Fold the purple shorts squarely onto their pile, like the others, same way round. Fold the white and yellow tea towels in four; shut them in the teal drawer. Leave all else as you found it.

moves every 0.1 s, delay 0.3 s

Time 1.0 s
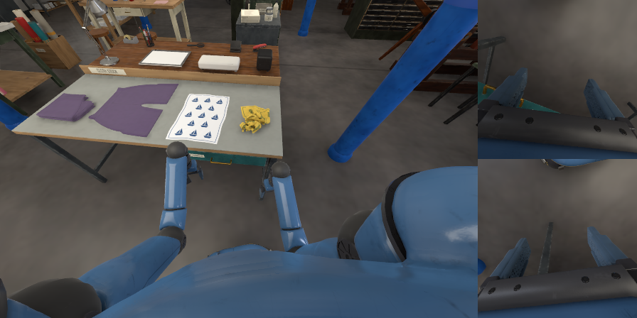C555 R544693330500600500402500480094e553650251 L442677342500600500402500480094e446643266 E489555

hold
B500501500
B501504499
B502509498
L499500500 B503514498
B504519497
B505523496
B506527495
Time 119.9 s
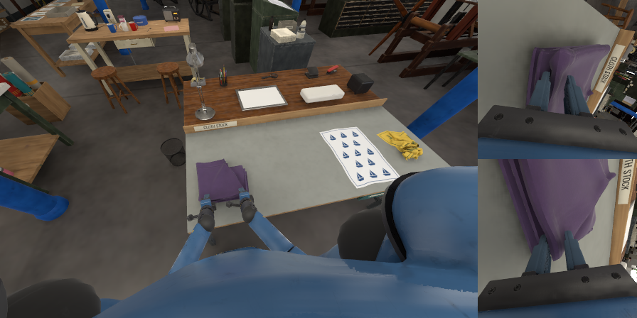C555 R506717343484565575487424563025e561649241 L457717333484564575487424563026e443649219 E489555

R500499499 L501499499
R500499497499500499500 L501499497499500500500
R501499494 L501499494
R501499493499500500500 L501499493499500499500
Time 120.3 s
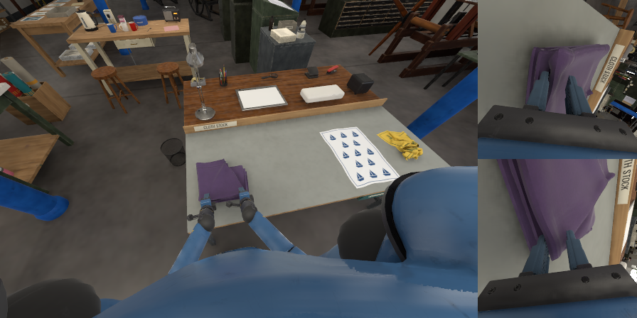C555 R506716343484565575487424563030e561649241 L457716333484564575487424563030e443649219 E489555

R501499492499500500500 L502500492498500499500
R502500492499500500500 L502500492
R502500492499500500500 L502499492499500500500
R502499493498500500500 L501499492499500500500
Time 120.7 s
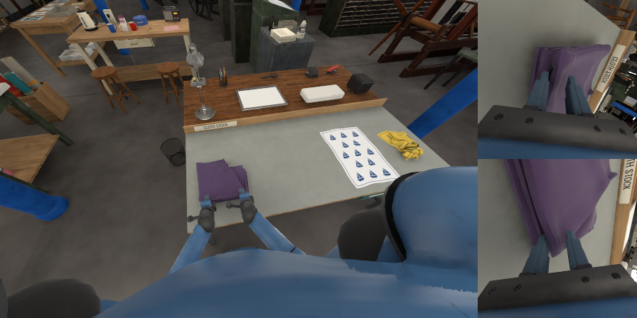C555 R506716341485566574487425564030e563648240 L458716331484566574486425564030e442648217 E489555

R502499493 L501500493499500500500
R502499493498500499500 L501499493498500500500
R502499493 L501499492498500499500
R502499493498500500500 L501499492498500499500
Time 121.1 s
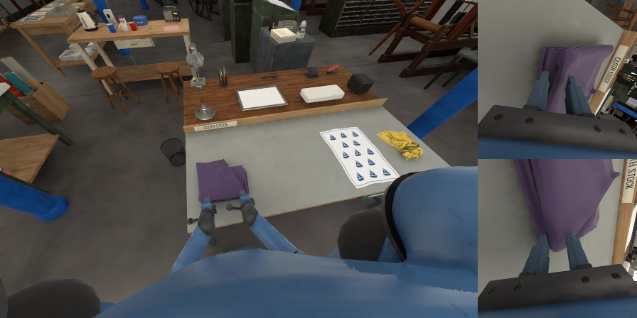C555 R507716338485567573486426566030e565648238 L458716328484567573486426566030e441648215 E489555

R503499493498500500500 L501498493
R502498494498500500500 L500498494498500500500
R502498495 L499498495
R502498496498500499500 L499497497498500500500
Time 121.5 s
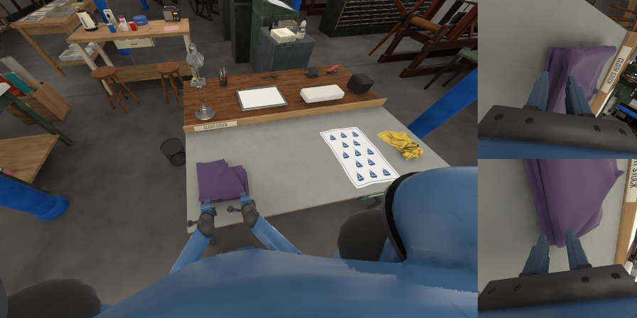C555 R508716334485569571486428568030e566647236 L459716324485569571485428568030e440647213 E489555

R503496497498500499500 L499497497498500499500
R503494497498500500500 L499495497498500499500
R504494497498500500500 L498493498498500500500
R504492499498500499500 L498492498498500500500
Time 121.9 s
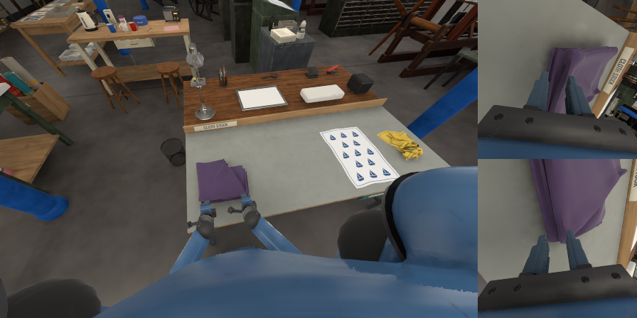C555 R509715332486571569486430569030e568647235 L459715322485571569485429569030e439647211 E489555

R504491499498500499500 L499491498498500500500
R505490499498500500500 L499490498498500499500
R506489500498500500500 L498489498498500499500
R506488501498500499500 L499488498498500500500
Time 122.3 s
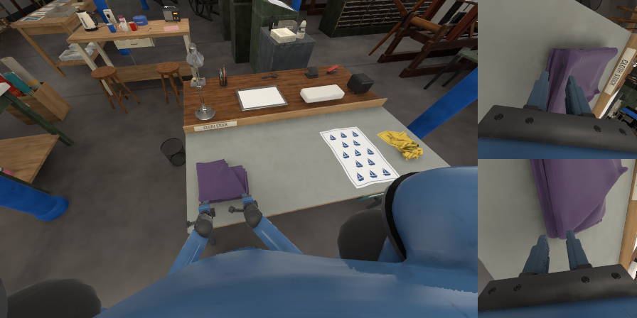C555 R510712331486574566485432572030e568646233 L458712321486573566485432572030e439647210 E489555

R505488501 L499488498498500500500
R504490501499500500500 L499490499
R503493501 L499493500499500500500
R502495502499500500500 L499496500
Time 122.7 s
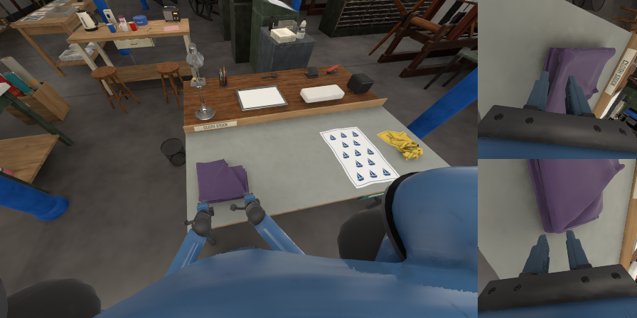C555 R513707331487576564484435574030e569646231 L457707320486576564484434574030e439646208 E489555

R501497501 L499497500
hold
hold
hold
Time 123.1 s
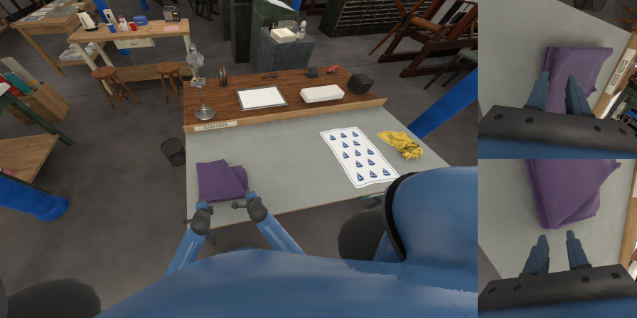C555 R514704331487577563484436575030e568646230 L457704319487577563484436575030e439646208 E489555

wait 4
R499500503 L500499503499500500500
R499499506498501499503 L498498506498500499500
R499498511496501499500 L496498510497500499500
R498497515495500499504 L495497515495500499503
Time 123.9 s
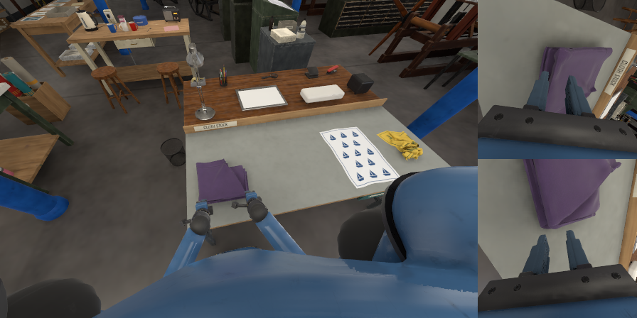C555 R514703331487577563484436575030e568646230 L457704319487577563484436575030e439646208 E489555

R497496521494500499500 L493497520493500499500
R497496525492500498500 L491495524492500498505
R497496527491500498500 L490495526491500498500
R497495527491500498504 L490495526491500498500
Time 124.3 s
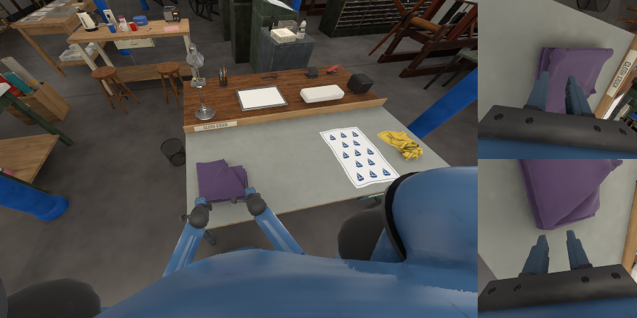C555 R514703336488580559484440578034e564647235 L455703324488580559484440578030e442648213 E489555

R497495527491500498500 L491494526491500498500
R497494527491500498500 L491494526491500498504
R497494526491501498500 L491495525492500499500
R497494526492501498503 L490495525492500499500
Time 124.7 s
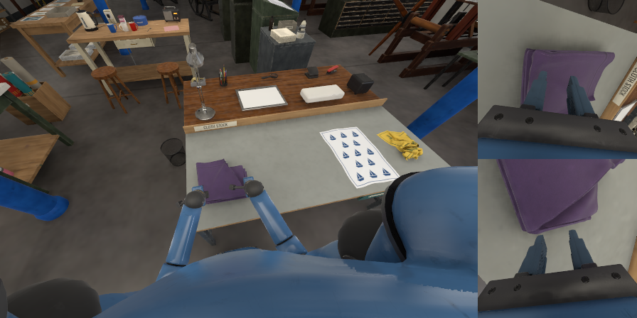C555 R512701347490587548482451585038e555649248 L451701335490587548482451585035e446650227 E489555

R497494526492500499500 L490494525491500498500
R497495526491500499500 L491494525491500498504
R497495527491500498500 L491494525491500498500
R497494526492500498503 L490494525492501498500
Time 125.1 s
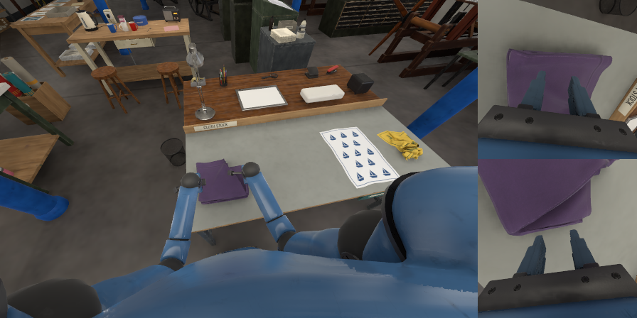C555 R511699358493593537482462591041e547648265 L448699345492592538481462590039e448648245 E489555

R497493526492500498500 L490494526492501498500
R497494525491500498500 L491494524492500499503
R497495521493501498500 L492494520493500499500
R498496517495501499500 L494495516494500499500
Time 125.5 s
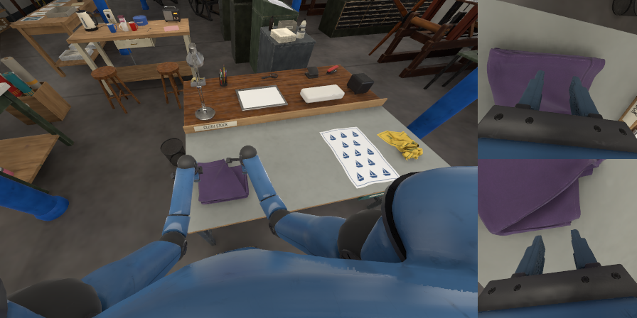C555 R510697370495597525481475595044e541643283 L443696356495597524481475595043e446643264 E489555

R499496511496500500500 L496496510496500499500
R500497506 L498497506
hold
L500499500500500500500
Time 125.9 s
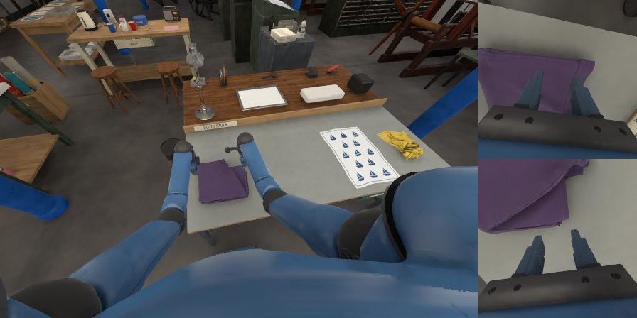C556 R509694380498599513481487597044e536635298 L439694366498599513481487597046e445635280 E489555

R500499499500500499500
hold
R500500500500500500500
R500500500
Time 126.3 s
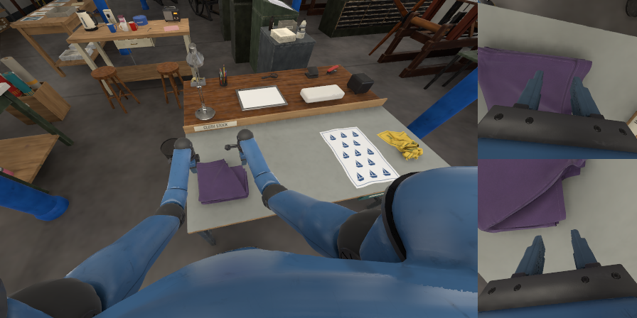C555 R508694383498599510481489598044e536633301 L439693369498599510481490598046e444633283 E489555

hold
B500498500
B500496500
B500493500
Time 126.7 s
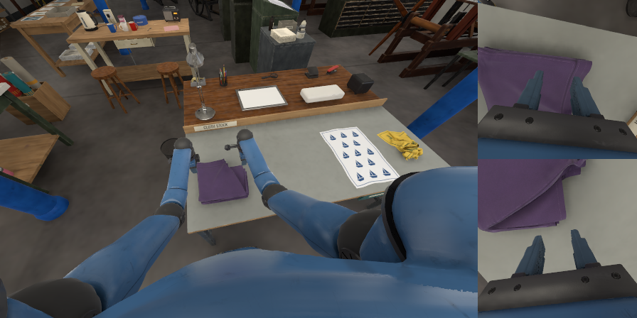C555 R508694382498599510481490598044e536633301 L439694369498599510481490598046e444633283 E489555

B500489500
B500484500
B500480500
B500477500
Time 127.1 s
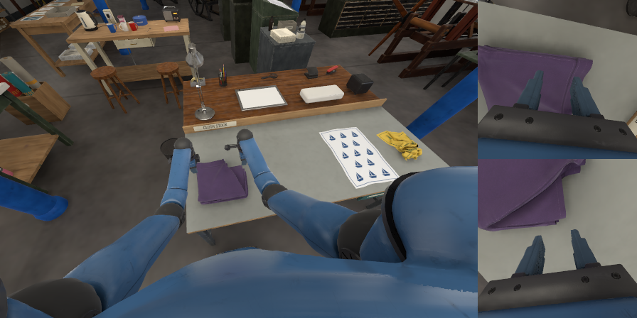C555 R509693383499599510481490598044e536633301 L439694369499599510481490598046e445633283 E489555

B499474500
B499470500
B500467500
B500464500
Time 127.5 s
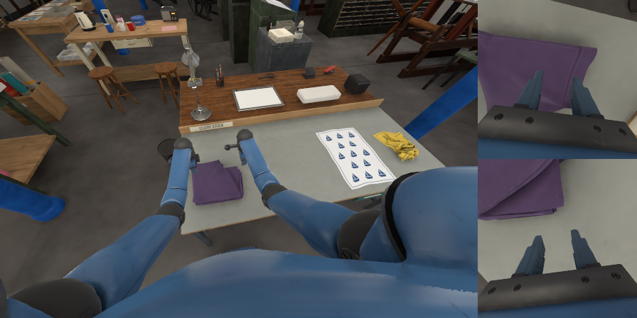C555 R509694382499599510481490598044e536633301 L439694369499599510481490598046e444633283 E489555

B500461501
B500457501
B500454500
R501500500 B499452500
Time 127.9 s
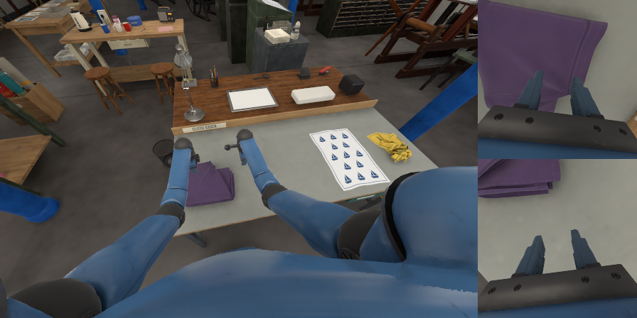C555 R509693383499599510481489598044e536633301 L439693369499599510481490598046e445633283 E489555

B499449500
B499447500
B499445500
B500443501
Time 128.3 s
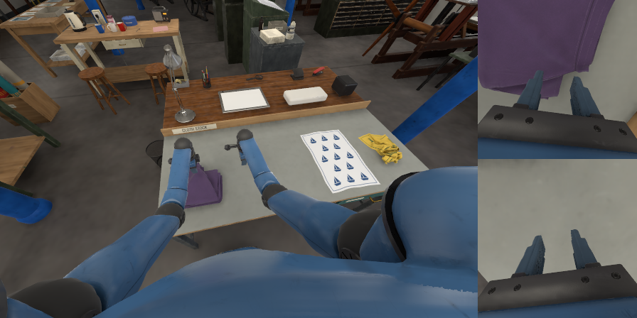C555 R509694382499599510481490598044e539633301 L439694369499599510481490598046e447633283 E489555

B500440501
B500439500
B499438500
B499437500
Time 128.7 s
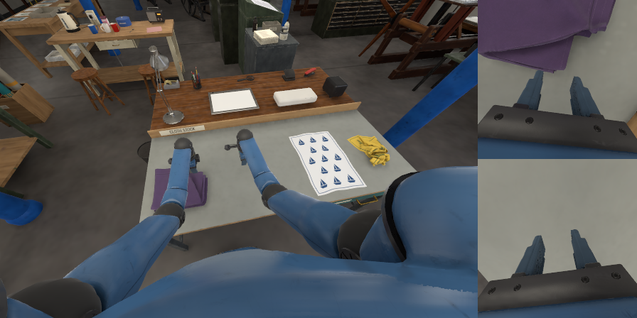C555 R508694383498599510481490598044e539633302 L439693369499599510481490598046e448633284 E489555

B499436500
B499435500
B499434501
B500434501
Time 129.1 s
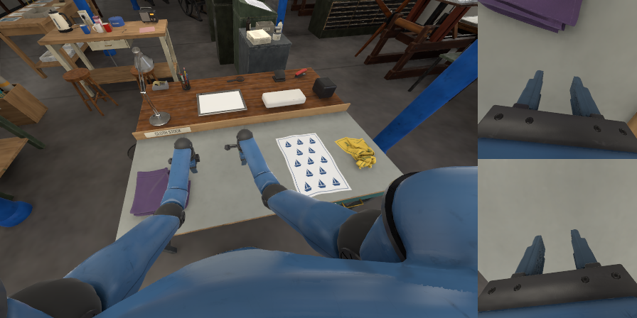C556 R508694382498599510481490598044e536633301 L439694368498599510481490598046e444633282 E489555

B500434500
B499435500
B499435500
B500436501
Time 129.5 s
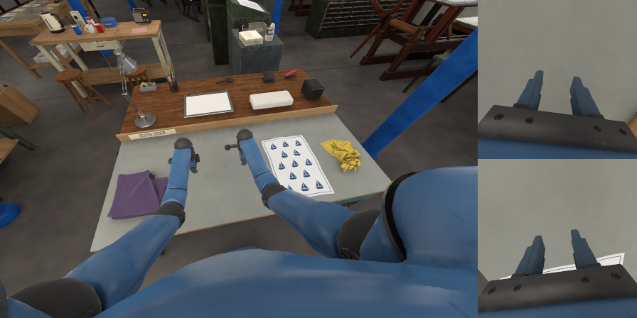C555 R508694383498599510481489598044e536633301 L439693369498599510481490598046e444633283 E489555

B500436501
B499437500
B499438500
B499441500
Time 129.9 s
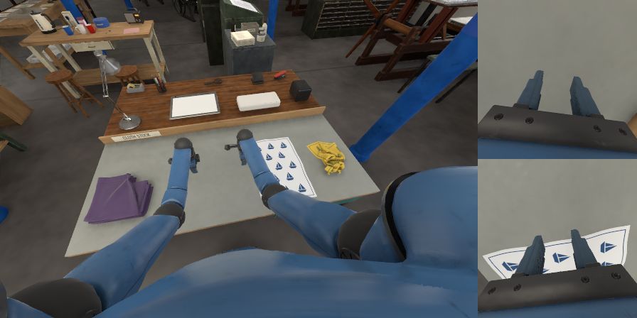C555 R508694383498599510481490598044e535633301 L439693369498599510481490598046e444633283 E489555

B499443500
B500444500
B500446501
B500449501
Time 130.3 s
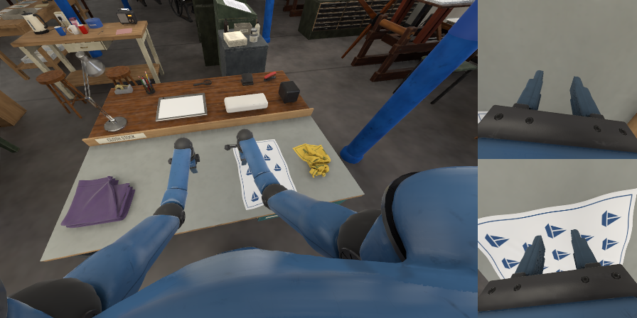C556 R508694382498599510481490598044e535633301 L438693368498599510481490598046e444633283 E489555

B499451500
B499453500
B499456500
B500460500
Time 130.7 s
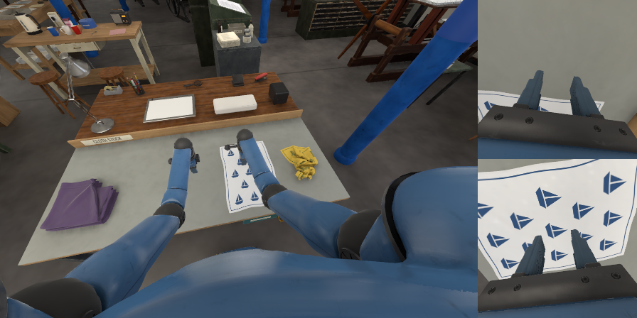C555 R508694382498599510481490598044e538633301 L439693369498599510481490598046e447633283 E489555

B500463500
B500466501
B500469501
B500472500
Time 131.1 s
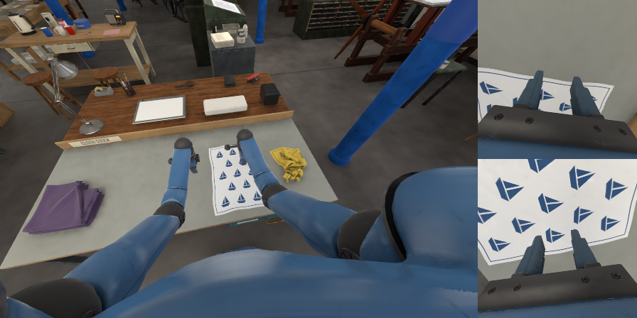C555 R508694382498599510481490598044e537633301 L438693369498599510481490598046e445633283 E489555

B500476500
B500480500
B499484500
B499488500
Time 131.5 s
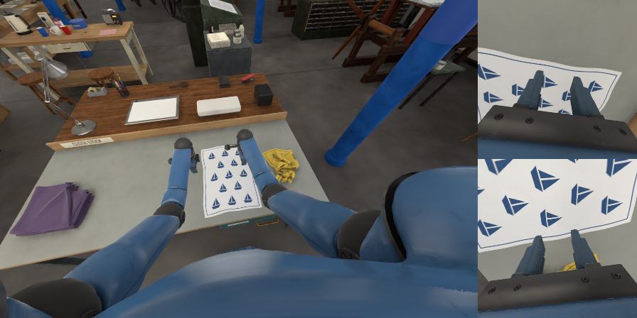C556 R508694382498599510481490598044e535633301 L439694368498599510481490598046e444633283 E489555

B500491500
B500495500
hold
hold
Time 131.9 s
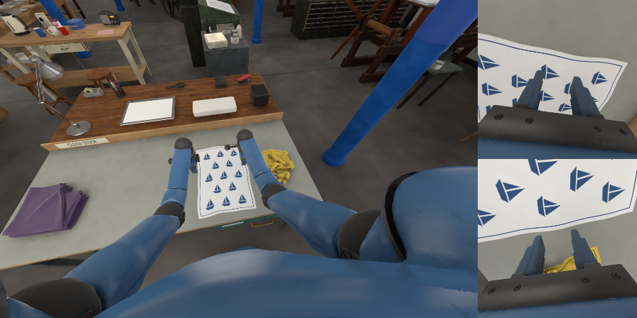C556 R508694382498599510481490598044e535633301 L438693368498599510481490598046e443633283 E489555

hold
hold
hold
hold
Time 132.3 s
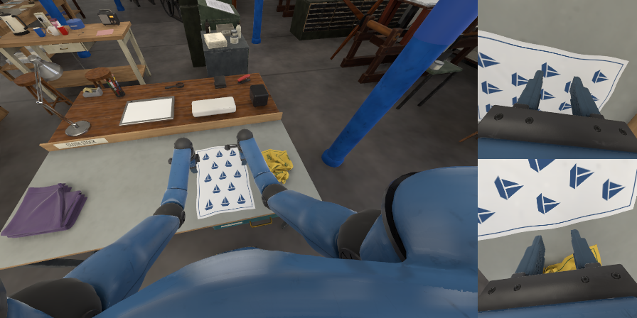C556 R508694382498599510481490598044e535633301 L439693369498599510481490598046e444633283 E489555

R501501500 L501501500
R500506500e500506500 L500506500e500506500
R500513500e500514500 L499513500e500514500
R499520500e500520500 L499520499e500520500
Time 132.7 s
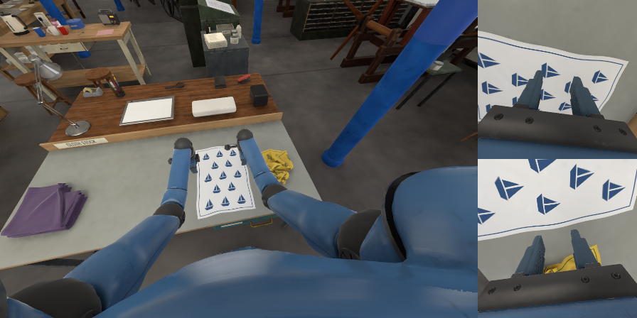C555 R508694383498599510481490598044e536633301 L439693369498599510481490598046e444633283 E489555

R500525500e500521500 L500525500e500521500
R500524500e500521500 L500525500e500521500
R500521500e500521500 L501521500e500520500
R500520500e500520500 L500519500e500520500
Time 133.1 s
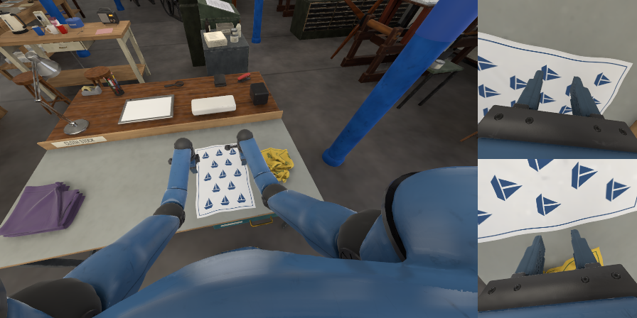C555 R508694383498599510481490598044e536633301 L439694369498599510481490598046e444633283 E489555

R500520499e500520500 L500519500e500520500
R500519500e500520500 L500519500e500520500
R500518500e500520500 L500519500e500520500
R500515500e500520500 L500515500e500520500
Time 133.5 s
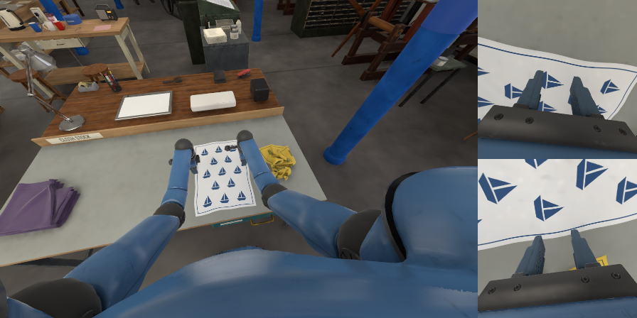C555 R508696382498599510481490598044e536633301 L439695368498599510481490598046e444633283 E489555

R500508500e500515499 L500508500e500515500
hold
hold
hold
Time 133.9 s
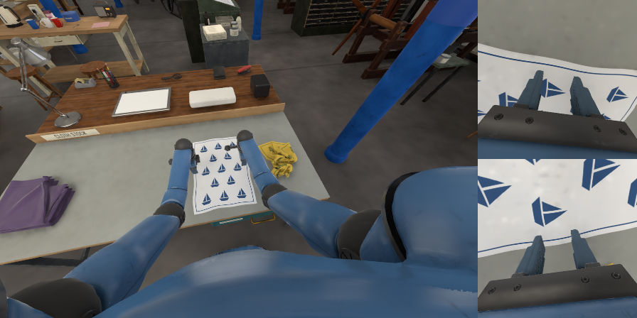C555 R508695382498599510481490598044e536633301 L439695369498599510481490598046e444633283 E489555

hold
hold
R501502500 L500502500
R502504500499500500500 L501504500499500500500
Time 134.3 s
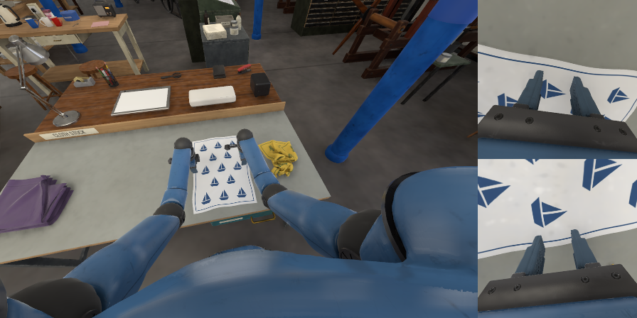C555 R508693383498599510481489598044e536633301 L439693369498599510481490598046e444633283 E489555

R503508499497500500500 L501507500497500500500
R504510500497500499500 L501510500497500499500
R505512501497500499500 L501512500497500499500
R505512500496500499500 L500513500496500500500
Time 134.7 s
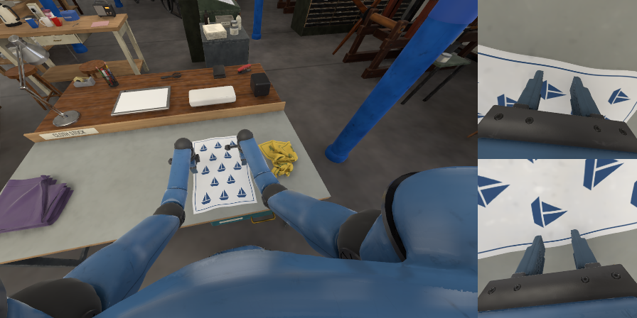C555 R509694382498600510481490598044e536633301 L439695369498600510481490598046e444633283 E489555

R505512500496500499500 L501512500496500500500
R504511501497500500500 L501511500497500499500
R503508499497500500500 L501508500498500499500
R502504499 L500504500
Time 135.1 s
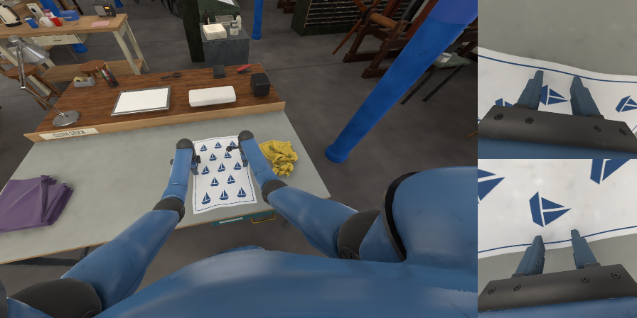C555 R511700382500600504481496598044e535631305 L439700369499600504481496598046e444630287 E489555

R501502500 L500501499499500500500
L500500499
hold
hold
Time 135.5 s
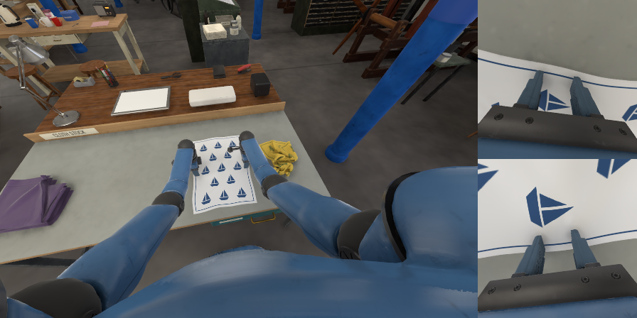C556 R512703383500600500481500598044e535628308 L439704369500600500481500598046e444627290 E489555

hold
hold
R500500499
L499500499
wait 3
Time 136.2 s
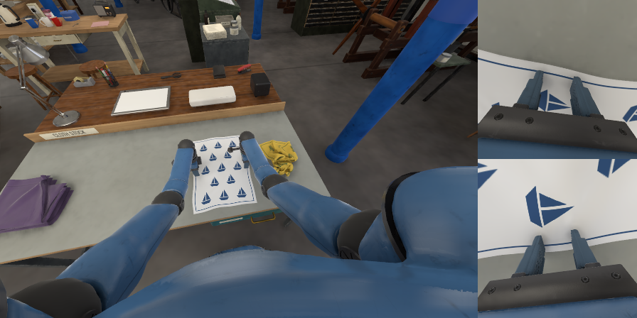C555 R512704383500600500481500598044e535628308 L439704369500600500481500598046e444626291 E489555

L500500500
R500501500 L500502500
R500503500 L500503500
R500503500 L500503500
R500503499 L500503500
hold
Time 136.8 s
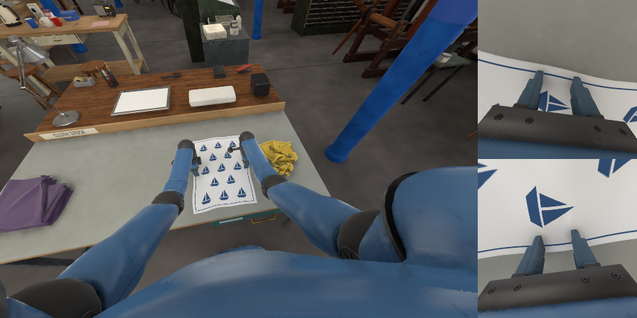C555 R512704383500600500481500598044e535628308 L439704369500600500481500598046e443626291 E489555

L500504500
hold
hold
R500504500
L500503500
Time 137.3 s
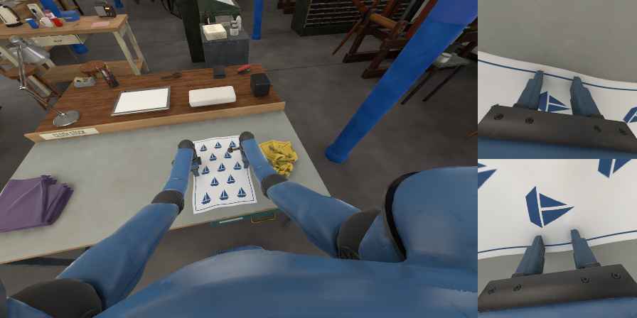C555 R512704383500600500481500598044e535628309 L439704369500600500481500598046e443626292 E489555

hold
R500503500
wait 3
L500504500
R500503500500500500490 L500504500500500500490
R500503500500500500490
R500504500499500500490
L500503500
R500503500
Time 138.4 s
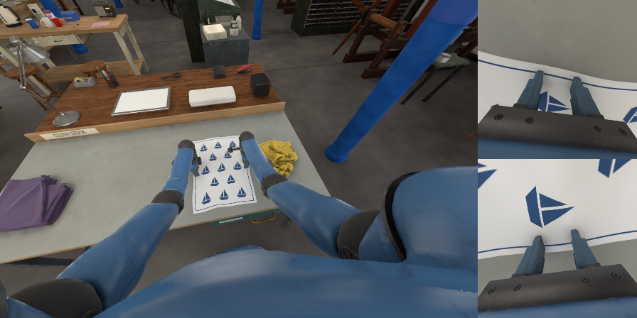C555 R512704383500600500481500598044e535628309 L439704369500600500481500598046e443626292 E489555

R500503499 L500504500
R500503499500500500490 L500504499500500500490
R500503499500500500490 L500504499500500500490
R500503500500500500503
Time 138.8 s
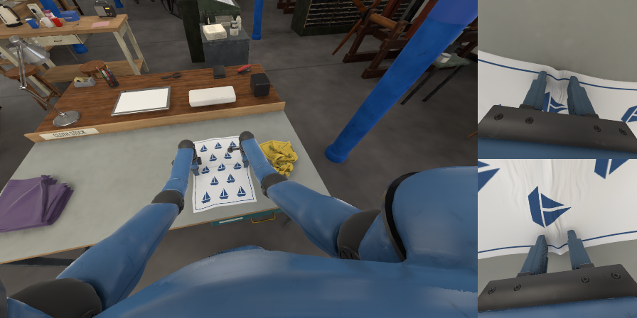C555 R512704383500600500481500598034e535627309 L439704369500600500481500598036e443626292 E489555

hold
R500504500499500500492 L500504499500500500490
R500503500499500500490 L500504499500500500490
hold
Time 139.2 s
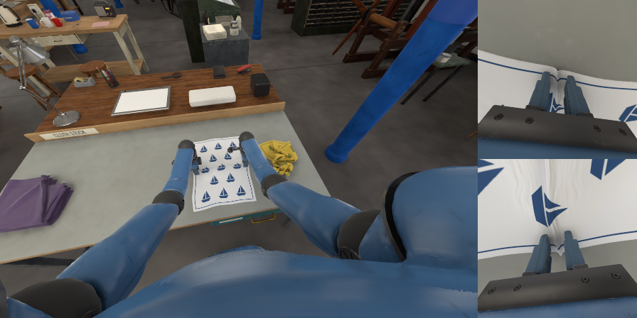C555 R512704383500600500481500598025e535628309 L439704369500600500481500598026e443626292 E489555

L500504500
hold
hold
R500503499500500500491 L500503500500500499492
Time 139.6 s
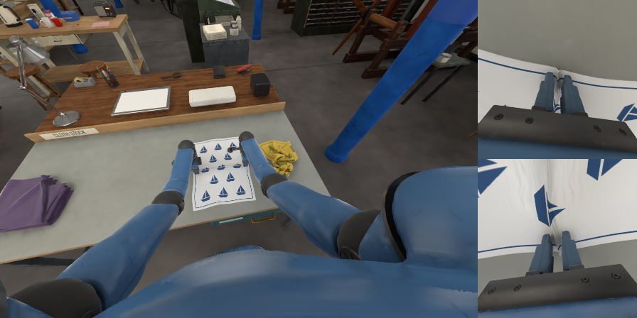C555 R512704383501600500481500598018e535627309 L439704369499600500481499598017e443627292 E489555

hold
R500504500
L500504500
R500503499
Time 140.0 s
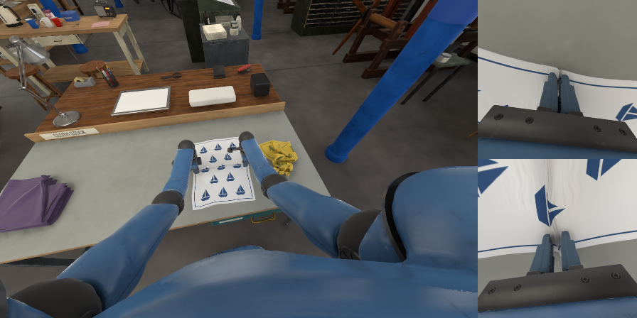C555 R512704383500600500481500598017e535628309 L439704369500600500481500598008e443626292 E489555

hold
R500503500499500500495 L500504500499500500495
hold
L500503499500500500500
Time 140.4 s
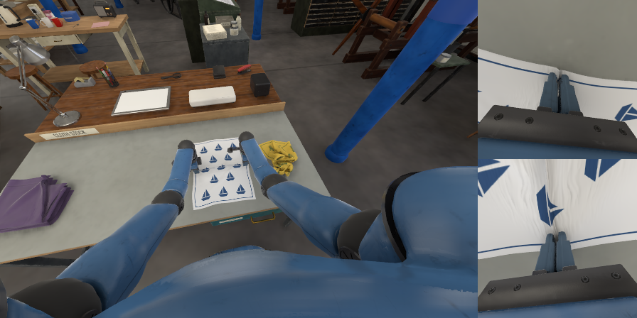C555 R512704383501600500481500598006e535628309 L439704369500600500481500598008e443626292 E489555

R500504500
L500504500
R500503500
hold
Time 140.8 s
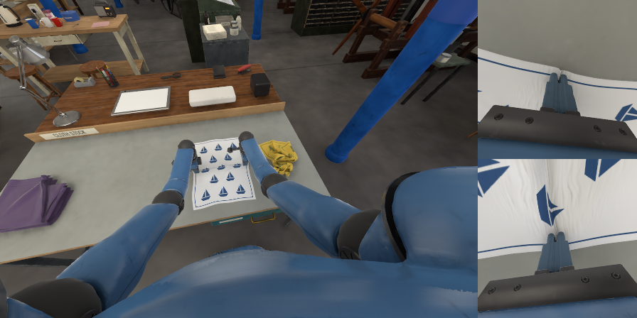C555 R512704383501600500481500598002e535627309 L439704369500600500481500598003e443626292 E489555

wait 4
R500504500
hold
hold
R500502500 L500502500
R500499500500500501500 L500500499
R500493500501500501500 L500494499500500500500
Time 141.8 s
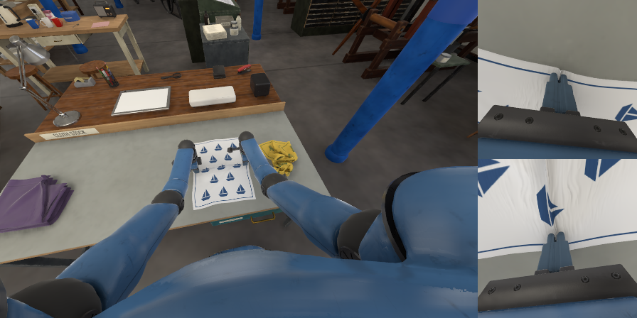C555 R512704383501600500481500598002e535627309 L439704369500600500481500598003e443626292 E489555

R501486500 L500487500501500500500
R501480499501499500500 L500479499502500500500
R500476500502499500500 L500476498
R500475500502500501500 L500475499501500501500
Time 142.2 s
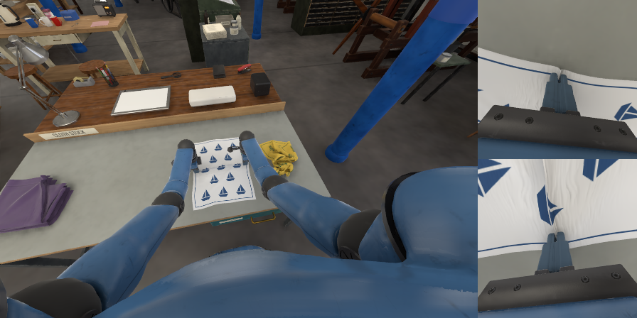C556 R512702382500600501481499598002e536629307 L439702368500600500481500598003e444627290 E489555

R500475500502500501500 L500475500502500501500
R500476501 L500476500502500500500
R500476501502500500500 L500476500502500500500
R500475501503500500500 L500475500502500501500
